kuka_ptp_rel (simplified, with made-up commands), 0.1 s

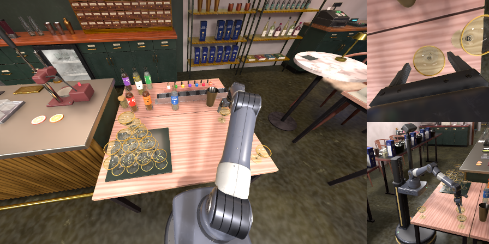R joints 25 71 35 8 64 -35, 697 -264 117, 21 3 -98, 13 -99 -1, 98. Torso joints 545. Base. Head -7 48. Camera 20 143 777, 66 -8 -74, -12 -99 0

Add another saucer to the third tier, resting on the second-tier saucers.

PTP_REL {A1 -0.02, A2 0.41, A3 0.05, A4 0.03, A5 -0.46, A6 -0.05}
GRIP(94.5)
